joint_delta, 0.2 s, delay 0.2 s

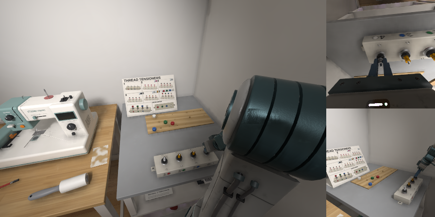R joints 55 0 9 142 43 26 -82, 352 -203 80, 43 -1 -90, 2 100 0, 13. Torso joints 444. Base. Camera 9 128 633, 79 -20 -57, -25 -97 0

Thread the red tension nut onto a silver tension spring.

R500500500500499501501515 B500500500
